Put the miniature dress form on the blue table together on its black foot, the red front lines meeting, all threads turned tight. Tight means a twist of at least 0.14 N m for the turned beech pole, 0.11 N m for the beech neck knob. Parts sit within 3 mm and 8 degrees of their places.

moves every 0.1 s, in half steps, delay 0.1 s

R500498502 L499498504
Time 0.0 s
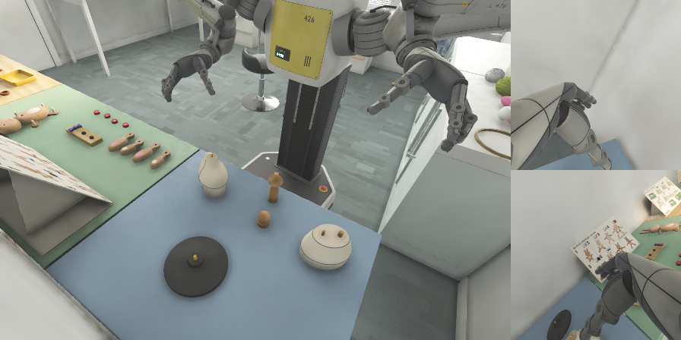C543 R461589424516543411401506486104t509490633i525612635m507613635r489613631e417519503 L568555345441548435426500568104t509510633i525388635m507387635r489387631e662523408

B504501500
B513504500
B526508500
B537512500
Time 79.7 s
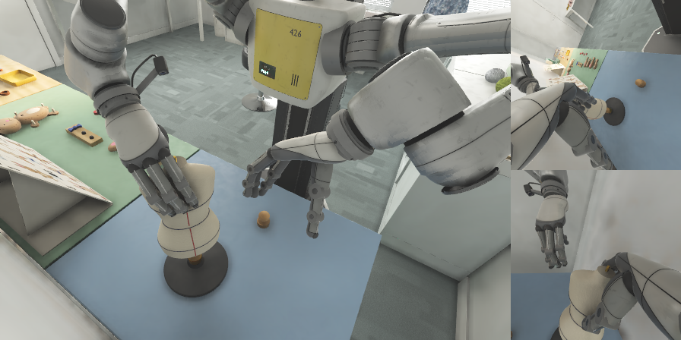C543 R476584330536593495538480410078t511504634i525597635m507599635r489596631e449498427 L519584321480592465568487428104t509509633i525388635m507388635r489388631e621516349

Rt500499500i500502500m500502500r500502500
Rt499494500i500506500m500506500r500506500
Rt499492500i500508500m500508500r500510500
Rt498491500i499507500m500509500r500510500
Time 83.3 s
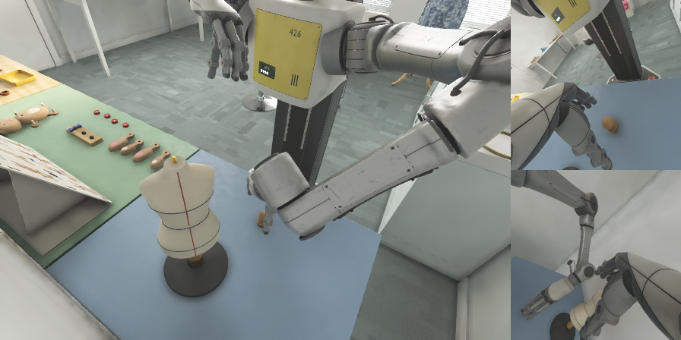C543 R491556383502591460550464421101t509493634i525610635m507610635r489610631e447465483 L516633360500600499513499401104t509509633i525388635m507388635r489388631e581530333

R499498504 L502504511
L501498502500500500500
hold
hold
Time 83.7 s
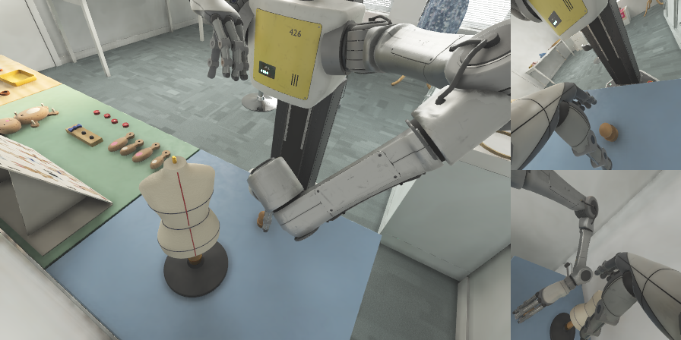C543 R491556383502591460550464421101t509493634i525610635m507610635r489610631e446465483 L516634361500600500512500401104t509509633i525388635m507388635r489388631e581530332

hold
hold
L500500502
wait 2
L500500502t500499500i500499500m500501500r500501500
L500512500t501495500i500503500m500504500r500504500e497522495
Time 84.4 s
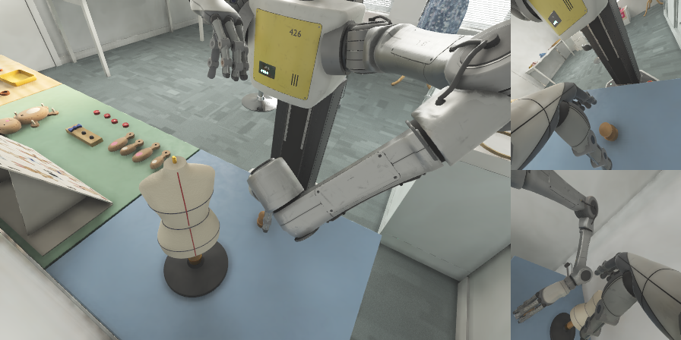C543 R490556383502591460550464421101t509493634i525610635m507610635r489610631e446465483 L516634361500600500512500401104t509509633i525388635m507389635r489388631e581530332

L499526498498502500500t501491500i500506500m500507500r500508500e500536492
L499532498t502490500i500508500m500510500r500510500
L500530502t502489500i500507499m500511500r500511500
L499518504t502490500i500507499m500511500r500510500
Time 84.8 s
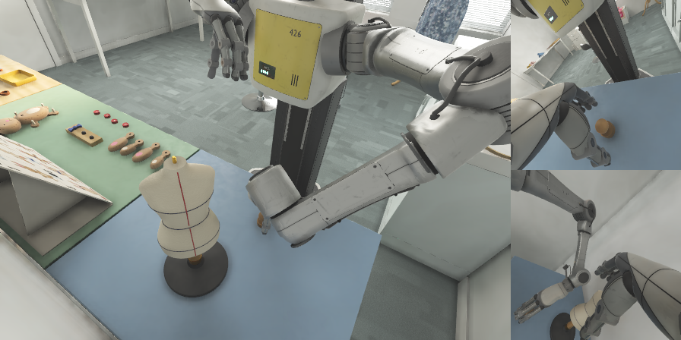C543 R490556383502591460550464421101t509493634i525610635m507610635r489610631e446465483 L516641360500600500511500401083t511498633i525398636m507399635r489399631e580537331

Lt502489500i500508499m500511500r500511500
Lt502489501i500510500m500511500r500511500
L501498502t502489501i500510500m500511500r500511500
Lt501491500i500511500m500506500r500505500
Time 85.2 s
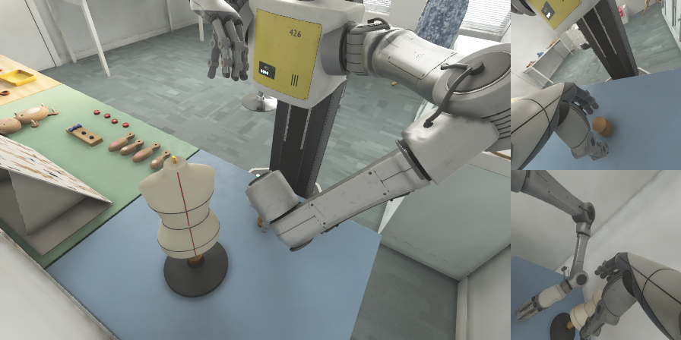C543 R490556383502591460550464421101t509493634i525610635m507610635r489610631e446465483 L516642360500600500511500401060t513486634i525408635m506411635r489411631e580537331

Lt500498500i500506500m500505500r500505500
Lt500498500i500505500m500504500r500504500
Lt500501500i500501500m500501500
Lt500494499i500503500m500501500r500504500
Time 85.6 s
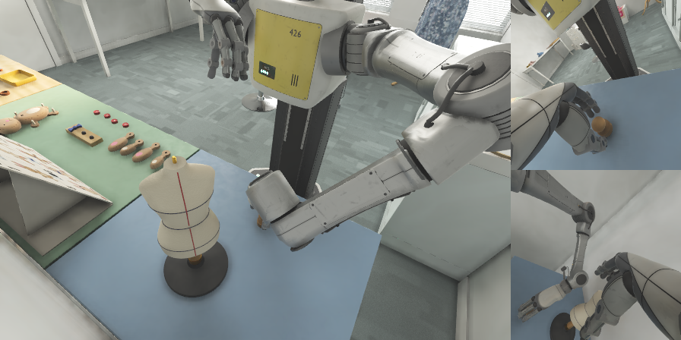C543 R490556383502591460550464421101t509493634i525610635m507610635r489610631e446465483 L516642360500600500511500401047t513481634i525417635m506418635r489418631e580537331

L500500502500498500500t500499500m500502500r500502500
Lt501496500i500505500m500506500r500504500
L499500504t501495500i500507500m500509500r500507500
Lt501491500i500510500m500511500r500510500
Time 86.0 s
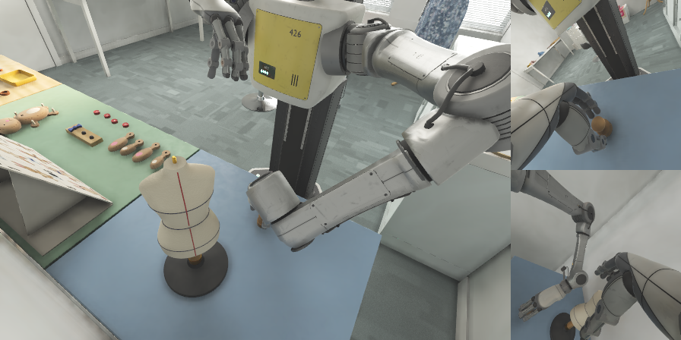C543 R490556383502591460550464421101t509493634i525610635m507610635r489610631e446465483 L516642360500600500512500401040t514477634i525420635m506422635r489422631e580538331

Lt502490500i500511500m500511500r500511500
Lt502491500i500511500m500505500r500505500
Lt500502500i500502500m500500499r500504500
Lt500495499i499502499m500502499r500503500
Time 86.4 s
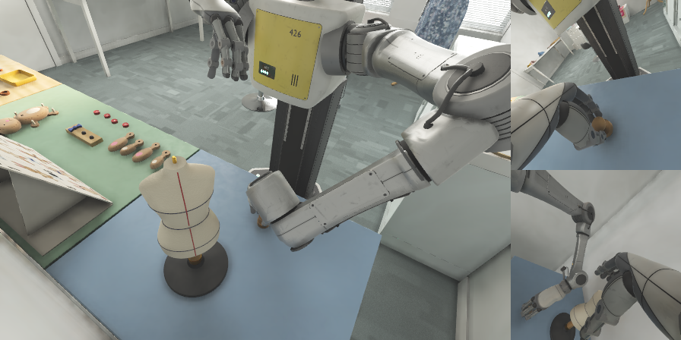C543 R490556383502591460550464421101t509493634i525610635m507610635r489610631e446465483 L516642361500600500512500401024t515470635i525430636m506431636r489433631e580538331

Lt501489497i499504498m500504499
Lt501487497
Lt501487497i499507498m500505499
Lt501488497r499502500
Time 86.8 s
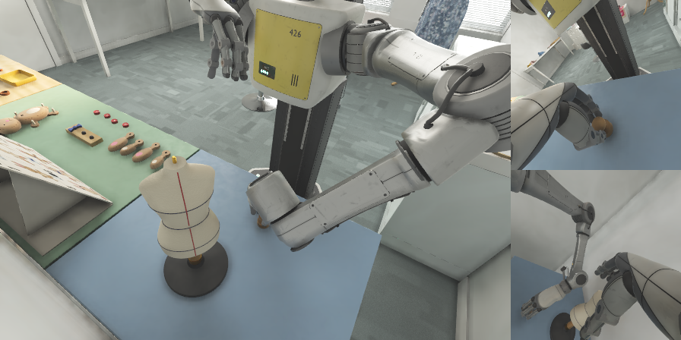C543 R490556383502591460550464421101t509493634i525610635m507610635r489610631e446465483 L516642360500600500512500401023t515469634i525430635m506431636r489435631e580538331

R501498504 L501498502t501488497i499508498m500506498
R509498514500498500500 L501482502t501487497
R520498529500494500500 L500458502t501487497
R532498545498490500500 L500430502500512500500t501487496
